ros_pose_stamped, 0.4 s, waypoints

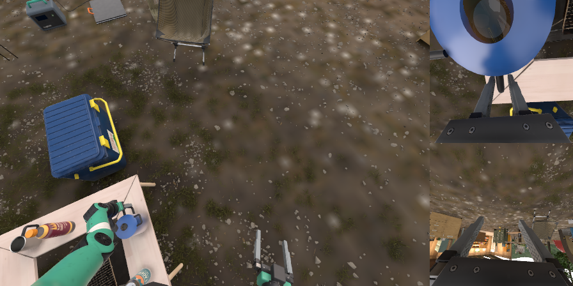R 217 -198 771, 75 0 -66, 0 100 0, 80. L 80 460 475, 6 7 -100, -75 67 0, 28. Base. Camera 252 20 1398, 34 13 -93, 35 -94 0
right_pose: {position: {x: 0.2167, y: -0.1983, z: 0.7707}, orientation: {x: 0.000, y: 0.911, z: 0.001, w: 0.412}}
right_gripper: {position: 0.0800}
left_pose: {position: {x: 0.0796, y: 0.4595, z: 0.4754}, orientation: {x: -0.409, y: 0.912, z: 0.019, w: 0.042}}
left_gripper: {position: 0.0283}
base: {forward: 0.0000, left: 0.0000, turn_left: 0.000}

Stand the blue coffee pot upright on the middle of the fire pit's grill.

right_pose: {position: {x: 0.2166, y: -0.1990, z: 0.7706}, orientation: {x: 0.001, y: 0.911, z: 0.000, w: 0.412}}
left_pose: {position: {x: 0.0791, y: 0.4579, z: 0.4675}, orientation: {x: -0.409, y: 0.912, z: 0.017, w: 0.040}}
left_gripper: {position: 0.0063}
base: {forward: -0.0001, left: 0.0001, turn_left: 0.000}
